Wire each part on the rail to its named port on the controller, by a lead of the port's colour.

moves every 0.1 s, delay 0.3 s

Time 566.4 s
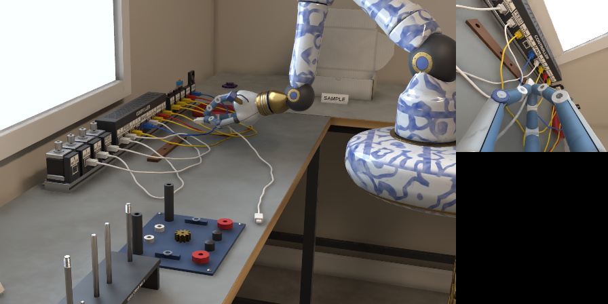C518 R491612666414532540522452585000t500492647i506503647m494504647e562513650

hold
R495500500499500501500
R489501499
R479502497497499502500
R472503496496499503500
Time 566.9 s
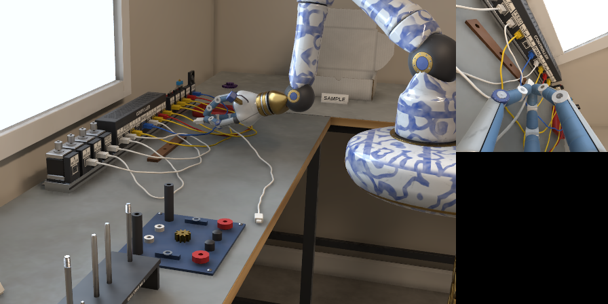C518 R490612666414531540523453585000t500492647i506503647m494504647e562514651

R467504496496499504500
R466503495496499504500t500506497i492496495m508495495
R466504495496499504500t500507497i491495495m509494495
R467504496496499503500t500508496i490495494m510494494
R471505498496499502500i489494493m511493493
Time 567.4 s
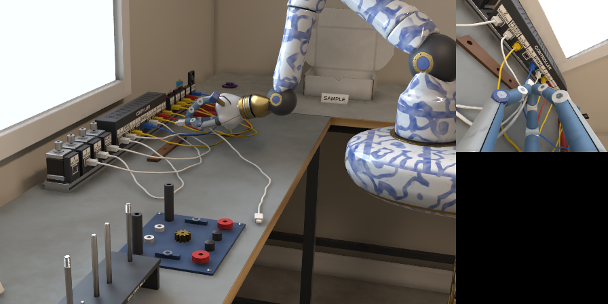C518 R477614665412529538524459588000t500492647i506503647m494504647e558518651

R476505501t500509495i487493492m512492492
R481507503499499501500m513492492
R484507504t500509495
R488506503
R492503502t500506497i490495495m509495495
